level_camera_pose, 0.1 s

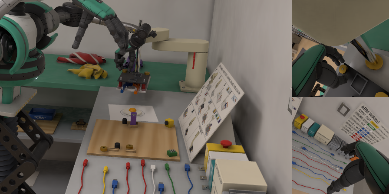R -95 257 1175, 0 100 0, 100 0 -7, 96, tips 15 -12 123, 21 106 124, 4 106 125, -13 107 122, -28 104 102. L -52 577 2204, 1 100 0, 81 -1 -59, 31, tips 15 -24 124, 24 -70 125, 7 -70 126, -10 -41 66, -21 -39 60. Base. Camera 713, 2 31 95, 100 -8 0
R476564544500600500600500493096t500500500i500500500m500500500r500500500l500500500 L487644801501600500581499441031t500500500i500500500m500500500r500500500l500500500 B500500500

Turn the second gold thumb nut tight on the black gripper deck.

L487645801500600500581499441022t500495500i500504500m500506500
